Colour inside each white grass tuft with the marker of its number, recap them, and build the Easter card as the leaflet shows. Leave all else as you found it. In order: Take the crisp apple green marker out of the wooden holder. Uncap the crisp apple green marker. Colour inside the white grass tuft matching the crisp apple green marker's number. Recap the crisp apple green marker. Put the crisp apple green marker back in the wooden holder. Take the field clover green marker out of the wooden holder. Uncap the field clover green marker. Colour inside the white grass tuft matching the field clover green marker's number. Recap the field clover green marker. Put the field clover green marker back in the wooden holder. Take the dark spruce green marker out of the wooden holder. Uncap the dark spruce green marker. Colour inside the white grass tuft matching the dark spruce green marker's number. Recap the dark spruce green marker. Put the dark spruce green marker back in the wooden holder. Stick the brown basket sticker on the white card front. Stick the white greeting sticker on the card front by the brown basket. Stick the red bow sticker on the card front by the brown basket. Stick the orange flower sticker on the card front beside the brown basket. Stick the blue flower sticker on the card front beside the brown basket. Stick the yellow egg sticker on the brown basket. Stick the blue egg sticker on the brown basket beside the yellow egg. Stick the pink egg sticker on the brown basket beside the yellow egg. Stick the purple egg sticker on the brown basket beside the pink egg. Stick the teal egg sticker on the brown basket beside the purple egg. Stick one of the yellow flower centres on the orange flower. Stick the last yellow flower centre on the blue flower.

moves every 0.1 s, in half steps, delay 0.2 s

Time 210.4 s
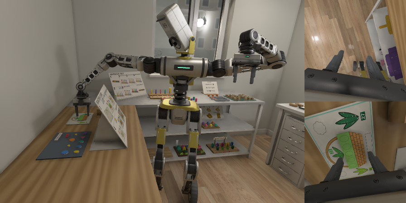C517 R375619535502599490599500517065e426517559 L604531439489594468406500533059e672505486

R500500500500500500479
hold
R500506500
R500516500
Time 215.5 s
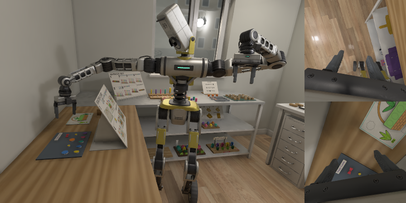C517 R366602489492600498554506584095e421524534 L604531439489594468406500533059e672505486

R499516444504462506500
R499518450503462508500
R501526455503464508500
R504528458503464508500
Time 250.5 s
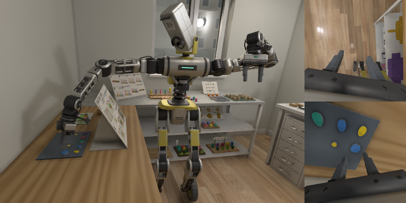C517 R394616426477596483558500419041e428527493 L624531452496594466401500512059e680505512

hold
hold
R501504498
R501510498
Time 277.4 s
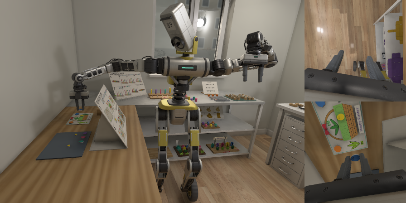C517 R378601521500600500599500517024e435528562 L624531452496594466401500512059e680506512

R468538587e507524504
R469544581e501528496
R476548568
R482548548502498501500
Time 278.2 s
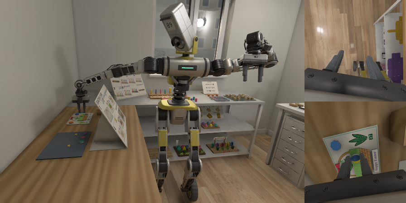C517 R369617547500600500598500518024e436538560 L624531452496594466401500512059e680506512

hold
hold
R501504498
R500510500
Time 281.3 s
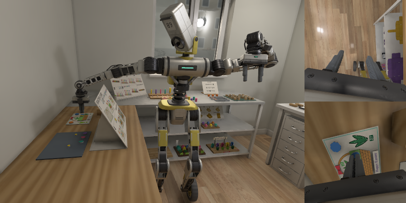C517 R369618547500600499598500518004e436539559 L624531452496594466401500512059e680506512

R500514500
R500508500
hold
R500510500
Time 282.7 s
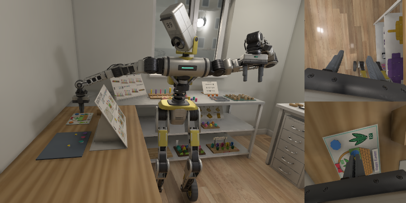C517 R370613545497600500598503518006e438534564 L624531452496594466401500512059e680506512

R523426431498500513500e514458522
R524432425496500509500e508470513 Le500500500
R527440421495500504500e499474502
R531446415496500499500e490484490
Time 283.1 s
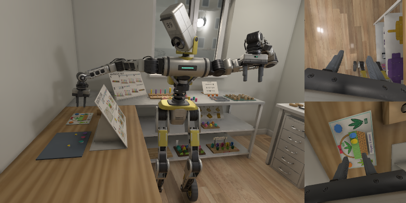C517 R374597532487599499598513518036e441524569 L624531452496594466401500512059e680505512

R533454409495500497500
R534468407494500491500
R538480405496500485500
R540490402497500483500e463504444
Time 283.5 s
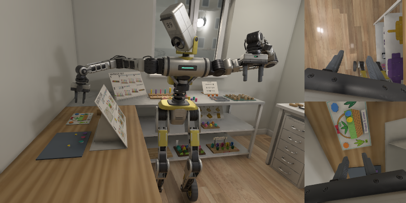C517 R381586513488599496598513517036e437521565 L624531452496594466401500512059e680506512

R542504403501500481500e463512436
R540518406501502481500
R539532410502502482500
R538542415504500483500
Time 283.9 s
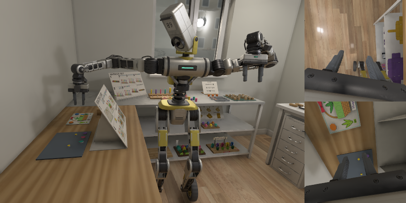C517 R389585492501600495599500517036e430522551 L624531452496594466401500512059e680506512

R535554420503500488500
R532566428500502493500
R528576437497502501500
R523582448493500507500
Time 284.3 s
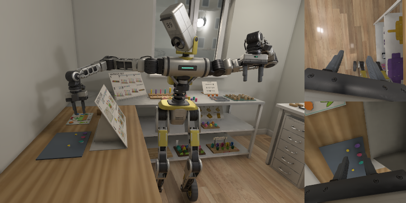C517 R397595474511599498598489515036e424523535 L624531452496594466401500512059e680506512

R517580461489500512500
R511572473488500514500
R506550487492500512500
R503528495496500507500
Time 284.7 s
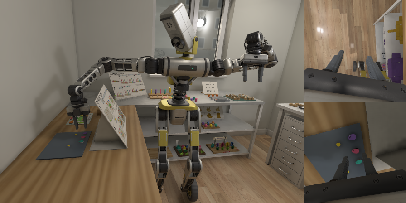C517 R402613464506600493599495515036e423523526 L624531452496594466401500512059e680506512

R501512498
hold
hold
hold
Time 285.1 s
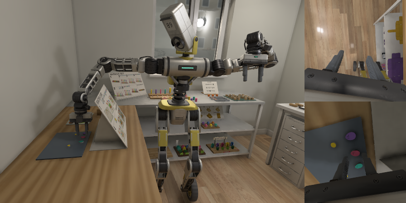C517 R402618463502599490599500515036e423523524 L624531452496594466401500512059e680506512

R499502502500508500500
R501504503500518500500
R502506504500524500500e503506507
R501506503500526500500
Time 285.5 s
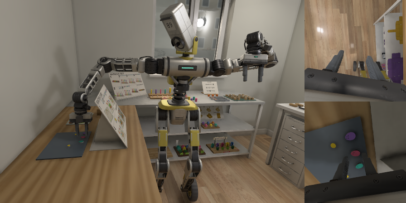C517 R402619463501599490600500509036e423523524 L624531452496594466401500512059e680506512

R501510503500520500500
R501514503500510500500
R501514503500504500500
R500510500
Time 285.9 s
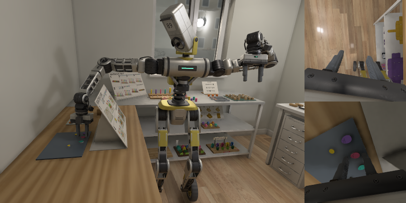C517 R402621463499599489600500495036e423524524 L624531452496594466401500512059e680506512

hold
R500502500
R500500500500500500485
R500500500
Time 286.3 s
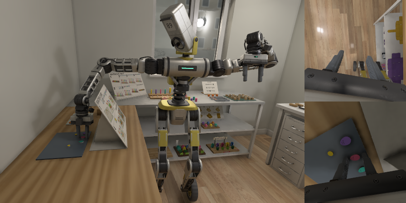C517 R403622463499599489600500494036e423524523 L624531452496594466401500512059e680506512

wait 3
R500500500500500500495
hold
hold
R499490502
R497478505
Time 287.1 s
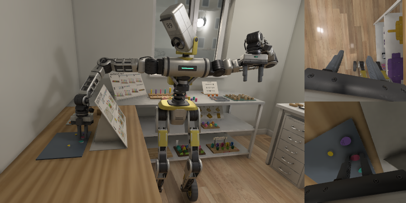C517 R403622463499599490600500494024e423524523 L624531452496594466401500512059e680506512

R493460517500498500500
R488448533500494500500
R478444558500492500500e510494574
R470448576500492500500e515494581
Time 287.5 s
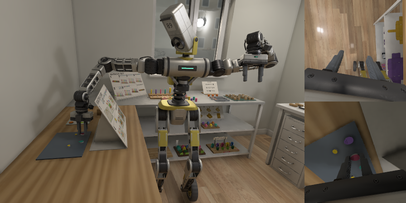C517 R401614467499599489600500496024e424523531 L624531452496594466401500512059e680506512

R464458589500492500500e521496579
R460468594500492500500e524496572
R458478597500492500500e525498563
R457486599501492498500e523498552
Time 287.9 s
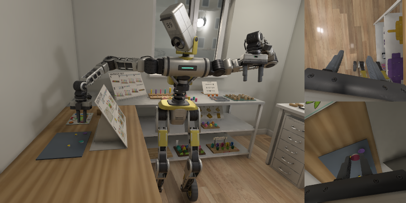C517 R394605485500599489600500502024e428522548 L624531452496594466401500512059e680506512

R454496600501492498500e521502543
R455502598500492500500e520506535
R457512599500492500500e517512528
R457520599502492501500e513518521
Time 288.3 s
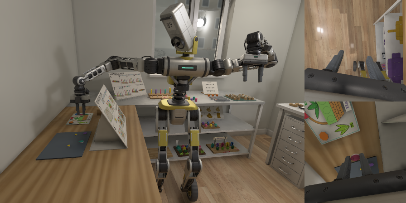C517 R384603507501599489600500508024e433522558 L624531452496594466401500512059e680506512

R458530595502492501500
R459538588500492500500
R464544575500492500500
R474546557502492501500
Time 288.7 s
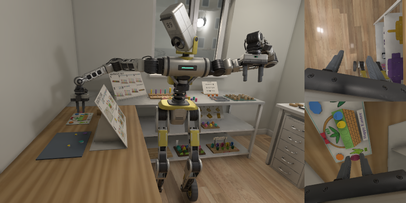C517 R375609528502599489599499514024e435527561 L624531452496594466401500512059e680506512

R484536535
R492522516
R497510505
hold
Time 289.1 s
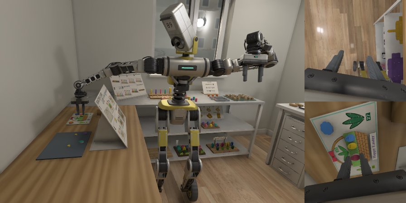C517 R371617536502599490598500517024e434533558 L624531452496594466401500512059e680506512

hold
hold
R498504499
R498510499
R501516498
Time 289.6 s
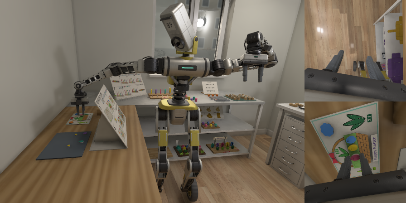C517 R371618536502599490598500517024e434534558 L624531452496594466401500512059e680506512

R500516500
R500512500
R500508500
hold
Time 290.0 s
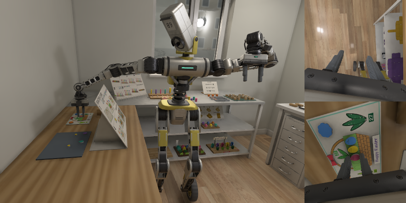C517 R371621536502599490598500517024e434536557 L624531452496594466401500512059e680506512

R500502500499500502510
R500500500499500502508
R500500500500500500500
hold
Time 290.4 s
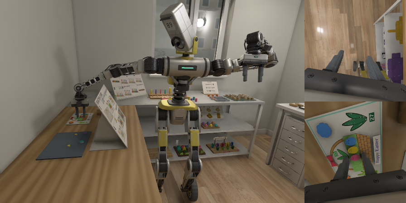C517 R371621536501599489598500517032e434536557 L624531452496594466401500512059e680506512

R501498498
R501484496
R501472491
R501478491
